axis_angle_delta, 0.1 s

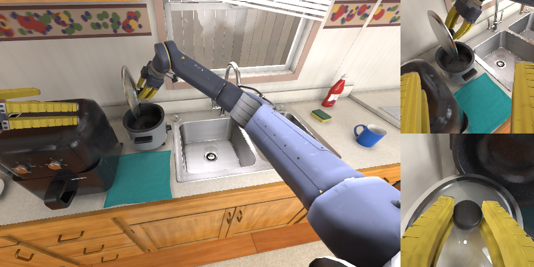R 808 93 272, 39 54 -75, -89 1 -46, 33. L 493 239 427, 73 -53 -44, -60 -80 -3, 110. Camera 101 -18 640, 71 -16 -68, -21 -98 0

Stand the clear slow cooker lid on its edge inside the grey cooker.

right position: 0.0 0.0 -1.1; rotation: 0.92 -0.35 0.17 0.3; gripper: 0.1
left position: 0.0 0.0 0.0
